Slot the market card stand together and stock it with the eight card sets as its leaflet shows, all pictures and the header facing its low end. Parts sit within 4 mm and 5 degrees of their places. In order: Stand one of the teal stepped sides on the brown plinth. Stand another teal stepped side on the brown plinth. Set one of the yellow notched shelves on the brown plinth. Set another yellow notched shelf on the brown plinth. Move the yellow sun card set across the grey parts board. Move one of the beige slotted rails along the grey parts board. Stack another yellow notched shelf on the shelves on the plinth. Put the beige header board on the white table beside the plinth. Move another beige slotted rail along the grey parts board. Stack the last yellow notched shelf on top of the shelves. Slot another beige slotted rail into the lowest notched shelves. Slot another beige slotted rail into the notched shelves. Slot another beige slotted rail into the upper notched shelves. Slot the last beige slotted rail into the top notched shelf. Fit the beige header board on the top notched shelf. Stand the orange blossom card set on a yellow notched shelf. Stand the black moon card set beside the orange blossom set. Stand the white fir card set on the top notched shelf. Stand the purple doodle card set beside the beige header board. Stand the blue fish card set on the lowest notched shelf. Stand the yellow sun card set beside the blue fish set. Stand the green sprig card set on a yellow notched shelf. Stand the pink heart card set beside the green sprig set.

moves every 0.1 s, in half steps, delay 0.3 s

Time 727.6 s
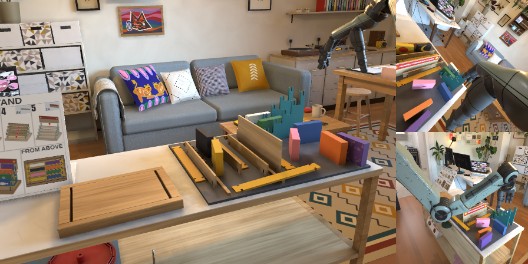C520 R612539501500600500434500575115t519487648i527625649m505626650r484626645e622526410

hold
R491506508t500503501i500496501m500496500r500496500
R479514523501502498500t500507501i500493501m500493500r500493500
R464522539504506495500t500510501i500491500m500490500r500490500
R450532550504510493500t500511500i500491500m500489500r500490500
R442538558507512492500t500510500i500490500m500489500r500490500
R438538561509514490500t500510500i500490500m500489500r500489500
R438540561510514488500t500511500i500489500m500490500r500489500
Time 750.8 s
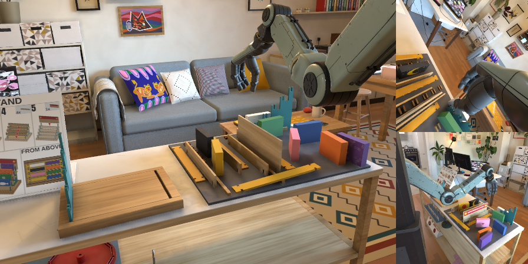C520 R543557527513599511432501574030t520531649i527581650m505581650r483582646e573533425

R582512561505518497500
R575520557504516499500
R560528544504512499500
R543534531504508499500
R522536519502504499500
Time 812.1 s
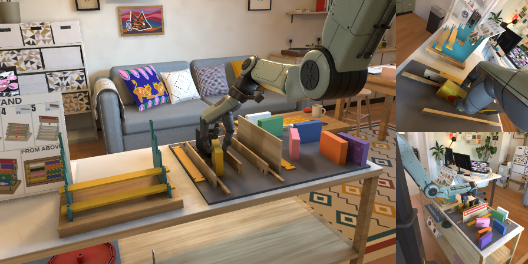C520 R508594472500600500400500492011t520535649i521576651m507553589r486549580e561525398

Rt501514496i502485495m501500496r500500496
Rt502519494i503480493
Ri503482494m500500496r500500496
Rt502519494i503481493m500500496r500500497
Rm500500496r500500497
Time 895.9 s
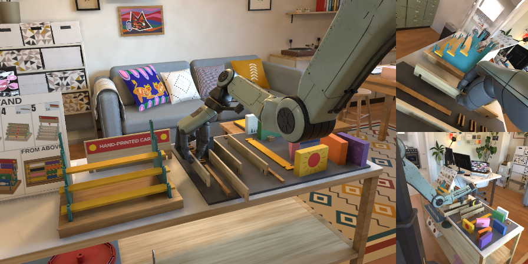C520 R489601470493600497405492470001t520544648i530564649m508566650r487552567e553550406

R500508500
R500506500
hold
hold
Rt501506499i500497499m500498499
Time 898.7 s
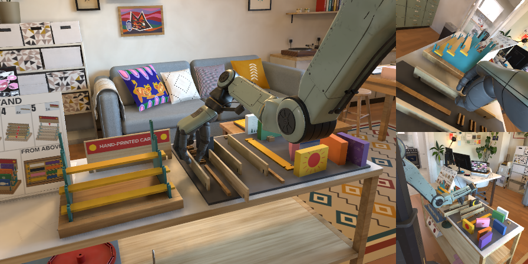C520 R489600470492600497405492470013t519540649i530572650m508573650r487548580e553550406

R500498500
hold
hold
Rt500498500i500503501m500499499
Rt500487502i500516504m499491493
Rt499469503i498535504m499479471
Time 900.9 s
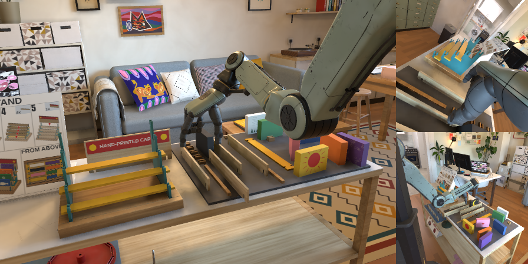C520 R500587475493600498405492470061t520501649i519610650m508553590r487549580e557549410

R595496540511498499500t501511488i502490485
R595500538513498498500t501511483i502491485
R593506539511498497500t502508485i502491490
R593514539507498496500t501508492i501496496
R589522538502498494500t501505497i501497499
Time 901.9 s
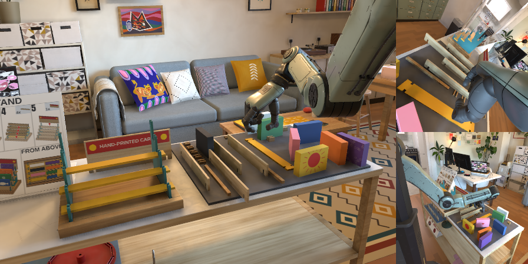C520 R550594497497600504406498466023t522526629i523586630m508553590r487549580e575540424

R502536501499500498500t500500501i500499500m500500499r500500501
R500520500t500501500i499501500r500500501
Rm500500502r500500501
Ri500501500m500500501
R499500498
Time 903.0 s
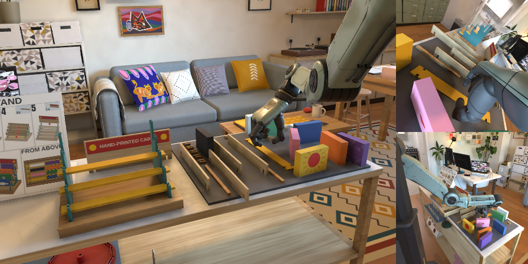C520 R553605498499600500406499466022t522528628i522585630m508553590r487548580e576535429

R500524500
R500512500
hold
R500500500
Rt500501500i500499500
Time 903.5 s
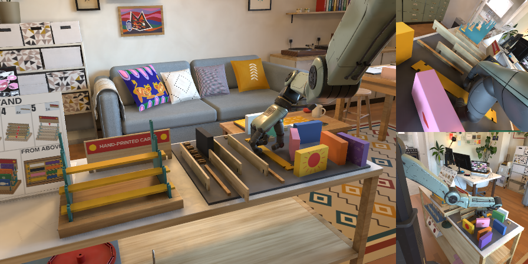C520 R553612498499600499406499466022t522528628i522585630m508553590r487548580e576533431

Rt500504500i500495500
hold
Rt500504500i500495500
Ri500495500
Ri500495500
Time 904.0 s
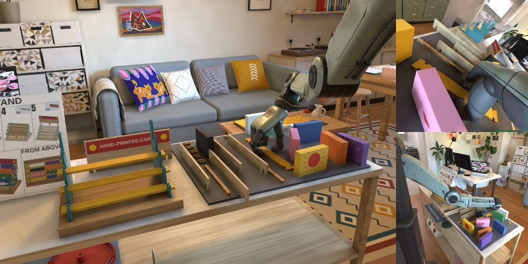C520 R553612498499600500406499466017t522531628i523581630m508553590r487548580e577533431

Rt500502500i501495500
Rt500499500i500499500
Rt501504498i501495497m500500497r500500498
Rt501509497i501491496m500500496r500500496
Rt501510496i502490495
Rt501511496i502488495m500500496r500500496
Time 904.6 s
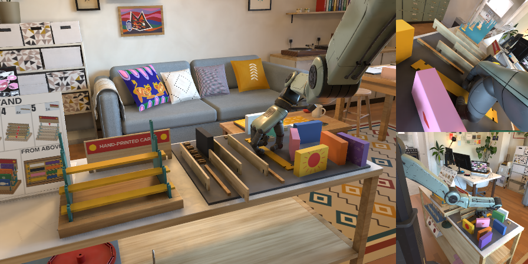C520 R553612498499600500406499466013t522532629i523577631m508552589r487549579e576533431

Rm500500496r500500497
Rr500500497
Rm500500496r500501497
R500500500
R500490500t501511495m501500496r500501497
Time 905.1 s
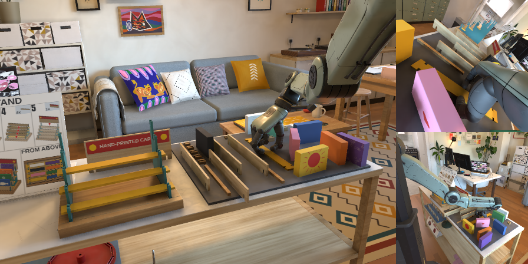C520 R553612498499600500406499466012t522533629i523577631m508553582r487549573e576533431

R500480500
R500468500m500501497r500501497
R501458498
R500460500
R500468500r500501499
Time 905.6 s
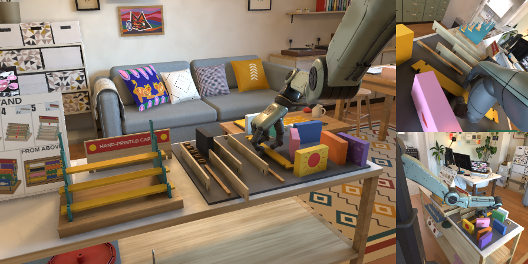C520 R553608498499600500406499466013t522533629i523577631m508553577r487550569e576535429

R500482500
hold
hold
R479490492500504500500
R459480482500508500500
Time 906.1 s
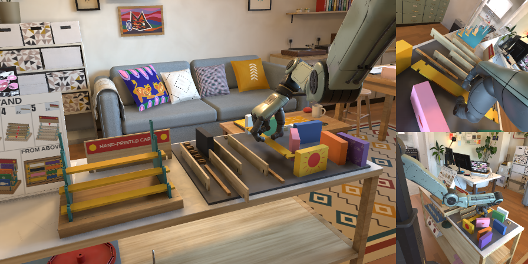C520 R553601498499600500406499466013t522533629i523577631m508554576r487551567e576536428

R440472470500514500500
R425464464500518500500
R418462460498522499500
R416462459498526501500
R414462458498530501500
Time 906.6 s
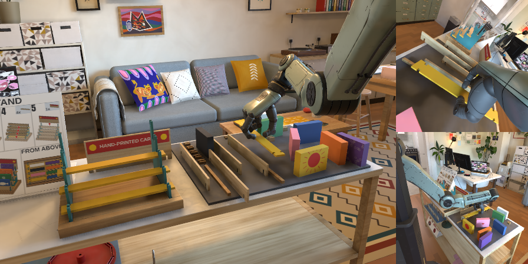C520 R541595492500600500403500475013t522533629i523577631m508554576r487551567e571544419

R414460458499532502500
R416460461499534502500
R416460459498534501500
R416460459498536501500
R416460461499538502500
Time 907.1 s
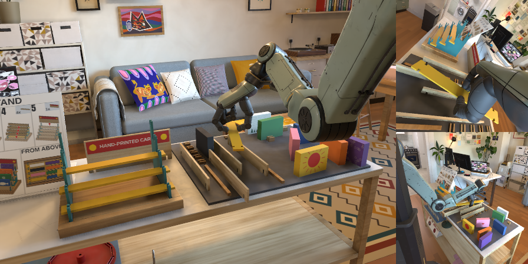C520 R517583481500600499400500505013t523533629i523577631m508554576r487551567e563552405

R416460461499538502500
R416460459500536500500
R416460459500538500500
R416460459498538501500
R416460461498536501500
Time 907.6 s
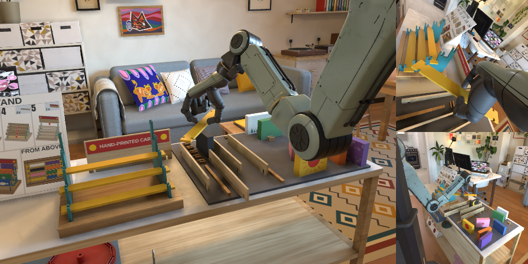C520 R493572470500600499408500540013t523533629i523577631m508554576r487551567e555556395

R414458460500536500500
R414460458500536500500
R414460458500534500500
R414462458500532500500
R414466460500532500500
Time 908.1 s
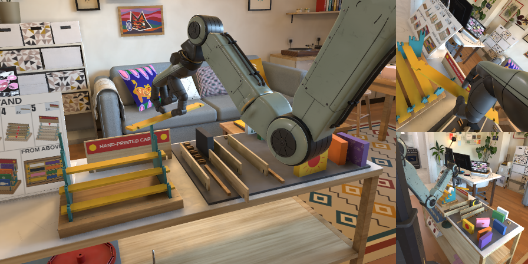C520 R470561458499600498429501570013t523533629i523577631m508554576r487551567e542554391

R412476458498528499500
R412486458500524500500
R421504463500522500500
R438522470500518500500
R462536481499512502500
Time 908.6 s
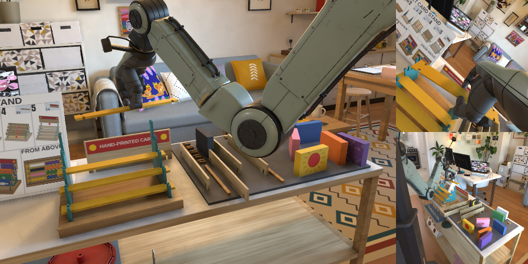C520 R445553447499600497452502588013t523533629i523577631m508554576r487551567e523546388

R482542491499508502500
R495540496
R500532500
R500518500
hold
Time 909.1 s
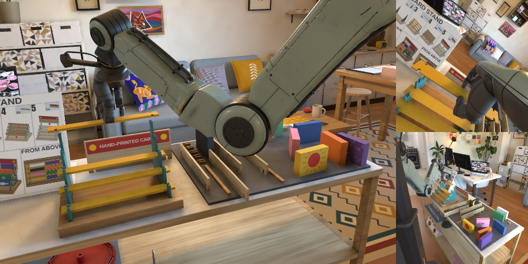C520 R435562442499600497462502593013t523533629i523577631m508554576r487551567e519545384

hold
hold
R504504501502502501500
R505510504
R503512503499500502500
R501510504
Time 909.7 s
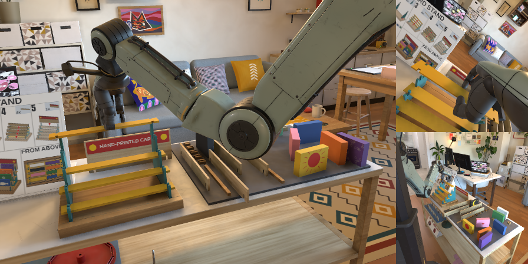C520 R435565442498600498463502593013t523533629i523577631m508554576r487551567e521546383

R498508506500500500500
R496506505
R498504506
R500504506
R501504504
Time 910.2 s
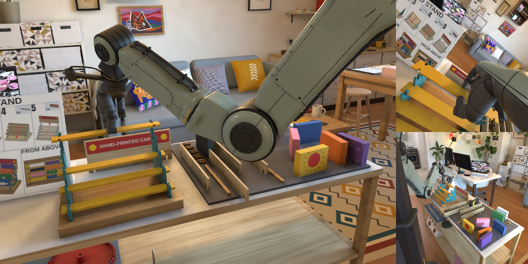C520 R435568443498600497463502593013t523533629i523577631m508554576r487551567e522547383

R501504502
R504506501
R504506501
R503506503
R503506503
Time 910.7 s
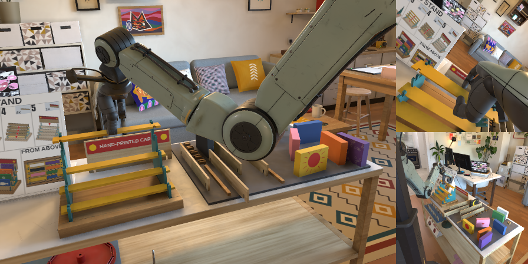C520 R436569444498600498463501593013t523533629i523577631m508554576r487551567e522547384

R499506502
R496506501
R494504498
R494504498
hold
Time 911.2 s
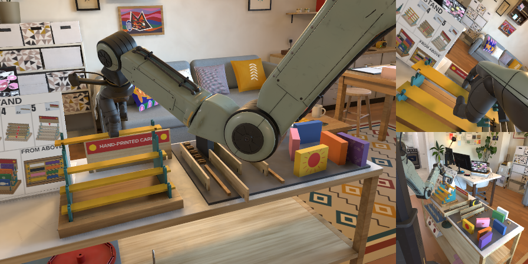C520 R436571445498600497463502593013t523533629i523577631m508554576r487551567e523548383

hold
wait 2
R499504502501500498500
R499508502
R499510502501500498500
R500510500
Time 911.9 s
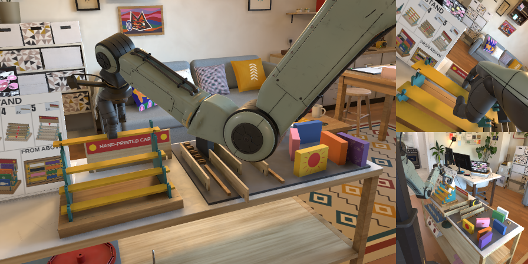C520 R435572445498600498463501593013t523533629i523577631m508554576r487551567e522547383

R500510500
R500512500t500512494i502488495
R500512500
R502512499
R502514499
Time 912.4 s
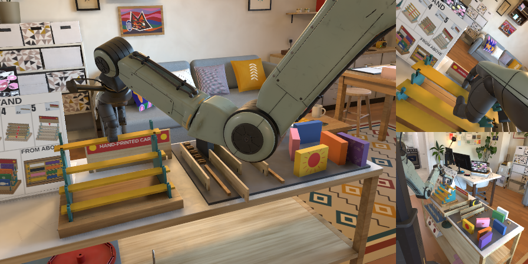C520 R435575445499600498463502593013t523533629i523577631m508554576r487551567e523548383

R501514498
R500512500
R500508500
R500504500
hold
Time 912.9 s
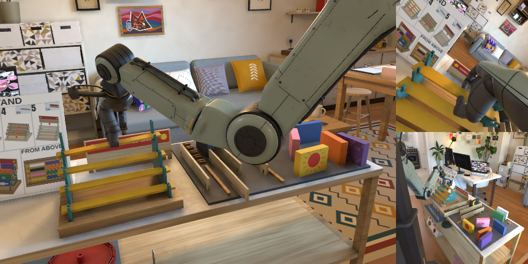C520 R435578445499600498463502593013t522534629i523578631m508554576r487551567e524549382

hold
Rt500506498i501494498
Rt501500500i500499500
Rt500499500i500501500
hold
Rt500498500i500502500
Rt500498500i500502500
Rt500495500i499506499m500499504r500498504
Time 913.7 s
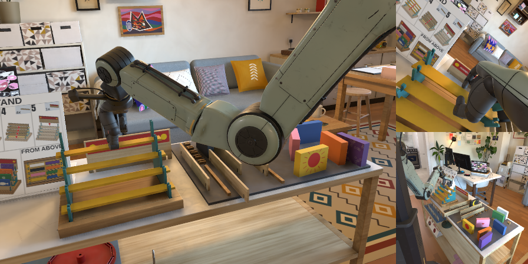C520 R435579445499600498463501593014t523533629i523578631m508554576r487551567e524549382

R500500500i499506499m500500507r500499506
Rm500500507r500499506
Ri500501500m500500507r500499507
R500490500m500499506r500499506
R500472500m500499505r500499505
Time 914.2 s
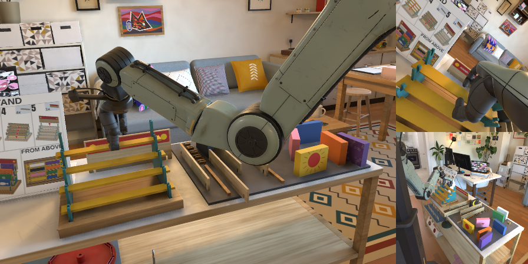C520 R435579445499600498463502593022t523528629i522585631m508553582r487550573e524549382

R500458500m500500503
R500454500t500501500
R500464500
R500484500
hold
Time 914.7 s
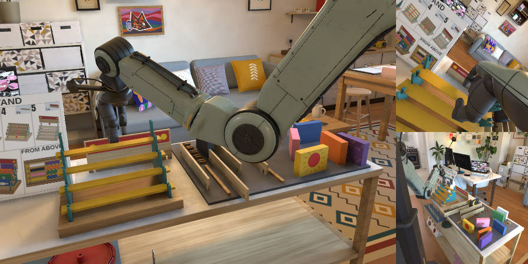C520 R435571445499600498463501593022t522527629i522585631m508552589r487549580e522547383

hold
Rt500499501i500501502
Rt500493509i498509511
Rt501479518i497524518
Rt501468517i498532514
Rt499469509i500526506
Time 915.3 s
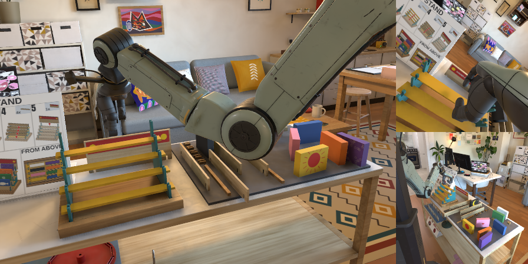C520 R435569445499600498463501593025t523526632i522588635m508553589r487549580e521547384

Rt498481501
Rt497493499i500506499
Rt498496499
hold
hold
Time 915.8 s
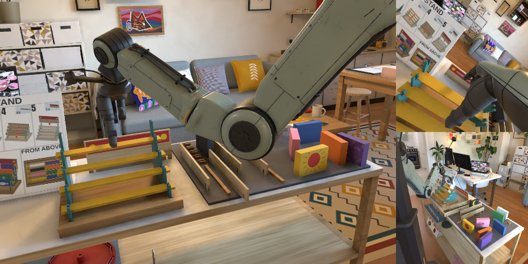C520 R435569445499600498463502593079t521489648i520623649m508553589r487549580e521547384

R506476502500496500500t500508501i500497501
R515454506500490500500t500512501i500493501
R539446517499484502500t500512501i500490502
R566448530499478502500t499510500i500490500
R585464537499472502500t499510500i500490500
R594480542500470500500t500511500i500490500
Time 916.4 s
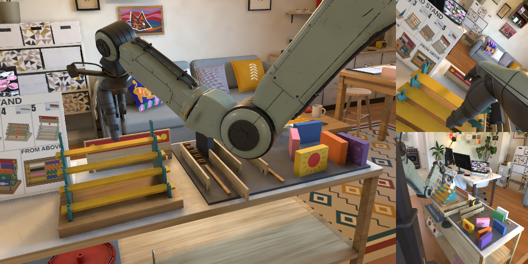C520 R438563446499600498458501591070t520496649i520619650m508553589r487549580e523547386

R598496543500468500500t500511500i500490500
R595502544499464502500t500511500i500490500
R596508542499462502500t500510500i500489500
R598512543501460502500t500509500i500489500
R596514542501460502500t500509500i500489500
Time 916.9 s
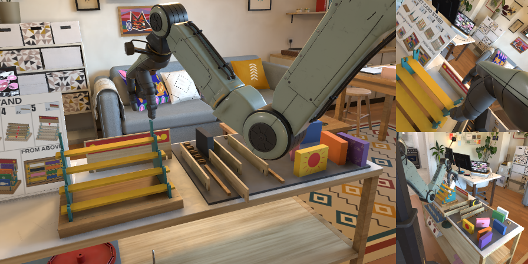C520 R462556456498600498434500575046t520512649i520602650m508553589r487549580e538552392

R596514542499460502500t500509500i500489500
R596514542499458502500t500509500i500489500
R593514544501458502500t500510500i501489500
R593516544502460501500t500508500i501494500
R596520542502460501500t500504500i500496500
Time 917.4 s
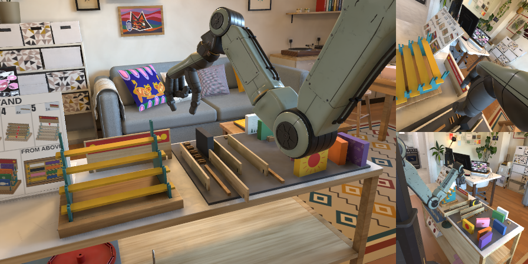C520 R489559468495600498410497543023t519527649i520585650m508553589r487549580e554553399

R593528539506462502500t500500499i500498499
R589536538508464502500t501504499i501493499m500500499r500500499
R583548537508464502500t500501500i500499500m499500500r500499500
R576560532508468500500t500504499i500496499m500500499r500500499
R563572527504472499500t499499500i499503500m500500501r500500501
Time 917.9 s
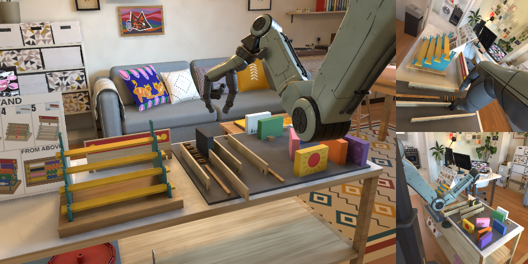C520 R516566480493600500400493506010t520535648i521576650m508553589r487549580e565550409

R546578520501474498500
R528572512497480497500
R512560508495488496500
R505550504497494497500
R502538501499498498500
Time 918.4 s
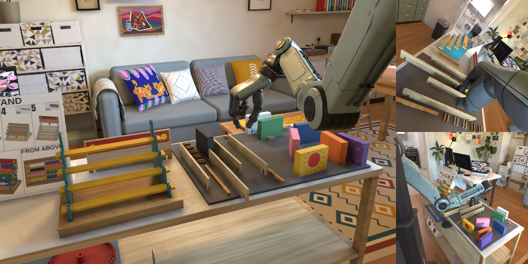C520 R533585488491600501403491477008t519537648i521575650m508553590r487548580e570546416

R501520498
hold
hold
hold
hold
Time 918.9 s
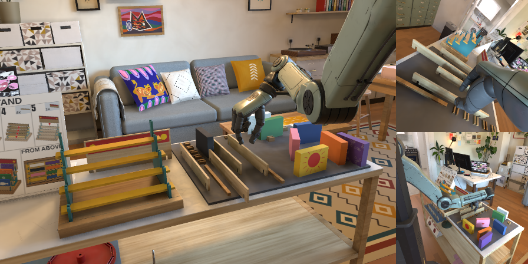C520 R534595488493600498404492473008t519536648i521576650m508553590r487548580e570545417

R498522501
R496542501
R496540499
R500528500
R500514500
hold
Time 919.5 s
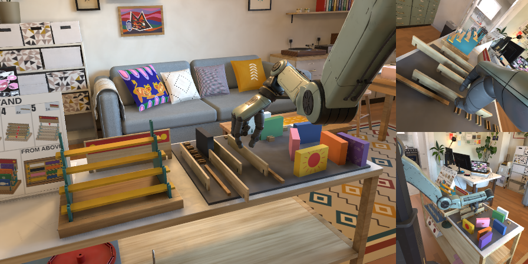C520 R534601488493600498404492473008t519536648i521576650m508553590r487548580e570545417

hold
Rt500500501
Rt500504501i500497501
hold
Rt500506500i500496500
Rt500506500i501494500
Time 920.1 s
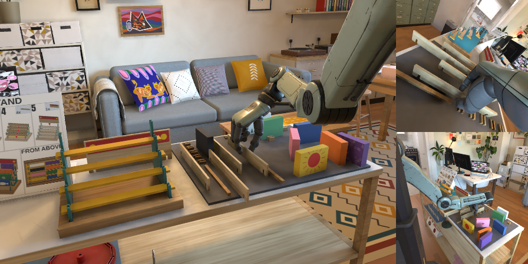C520 R533604488493600498404492473009t519536649i521576650m508553590r487548580e570545417

Rt500506500i501494500
Rt500506500i501494500
Rt500506500i501493500
Rt500503499i500496499r500500499
Rt501508497i501491497m500500497r500500497
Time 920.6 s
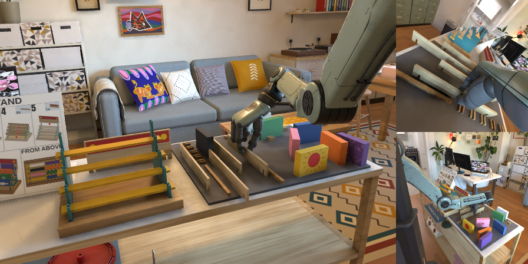C520 R533604488493600498404492473000t519545649i522568651m508553590r487548580e570545417

Rt501513495i502487495m500499496r500500496
Rt502514495r500500496
Rt502515495i503486495m500500496r500500496
Rm500500496r500500497
Ri502486495m500500496r500500497
